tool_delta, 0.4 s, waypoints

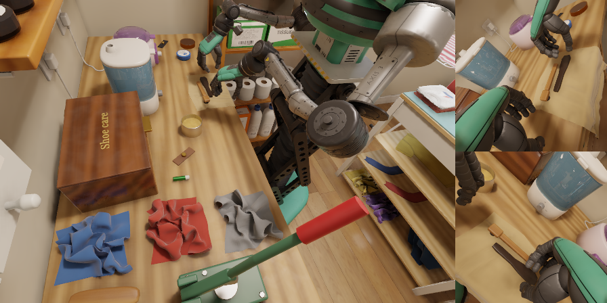R -14 527 871, 17 98 7, -90 18 -41, 25, tips 15 27 124, 21 67 125, 4 68 125, -13 68 122, -27 70 109. L 47 512 685, -2 100 1, 90 3 -43, 42, tips 15 -18 124, 21 -75 125, 4 -75 125, -13 -76 122, -28 -78 109. Base. Camera 614, 7 78 63, 100 -10 0

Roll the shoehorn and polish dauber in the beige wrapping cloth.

R561571510480501512501t500498501i500500501m500499500r500500500l500500500 L459483501513502516502t500501500i500499500m500499500r500499500l500499500 B500500500
